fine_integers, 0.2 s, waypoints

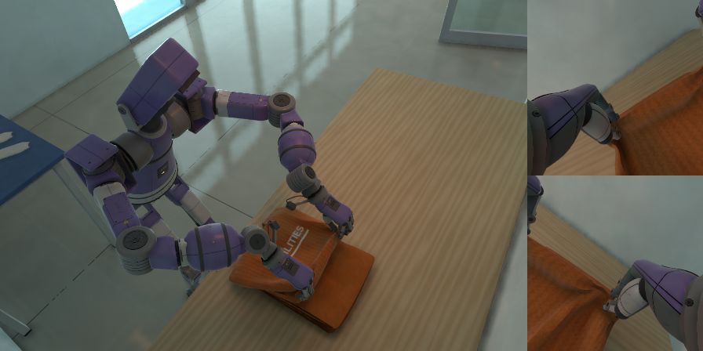R 694 -87 144, 18 1 -98, 98 6 18, 1, tips 23 32 125, 21 51 126, 3 46 125, -12 47 121. L 689 124 144, 18 1 -98, -98 -5 -18, 3, tips 10 -32 125, 21 -49 125, 4 -52 127, -13 -50 123. Base. Camera 948 -466 1134, -45 50 -74, 81 58 -10
69363,-8666,14397,20668,21930,1957,142,2302,3228,12461,2131,5138,12598,342,4602,12492,-1236,4717,12144,68910,12381,14425,-21736,20690,-1823,308,1039,-3242,12461,2134,-4946,12539,450,-5154,12715,-1333,-4959,12297,0,0,0

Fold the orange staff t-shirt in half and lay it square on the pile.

71332,-8594,12604,20534,21787,2175,27,2103,7439,10261,1724,2363,11144,591,3441,11766,-1204,4735,12164,70871,12453,12731,-21637,20591,-2038,0,2049,-7654,10181,1849,-2497,11251,515,-3439,11768,-1264,-4744,12169,-2,17,0
